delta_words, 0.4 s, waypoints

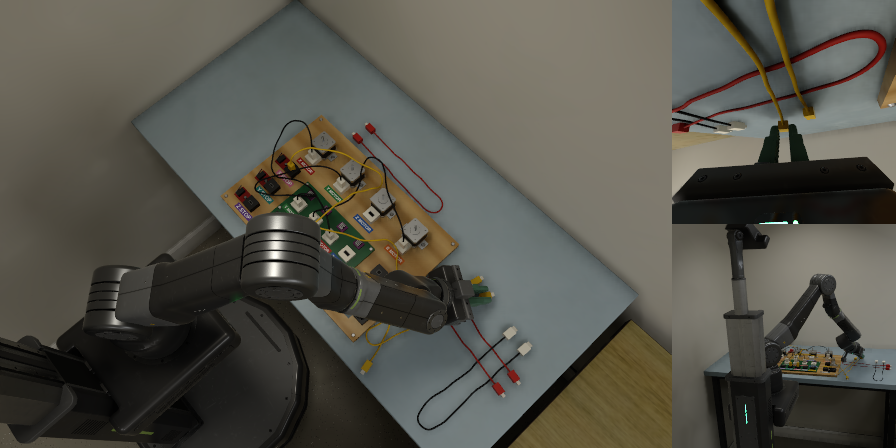R 218 1203 310, 77 62 15, -19 0 98, 13. Base. Camera 1237, -7 93 37, 100 7 0

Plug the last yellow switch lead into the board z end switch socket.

R up 20 near 10 tipaway 0 close 13 B500500500
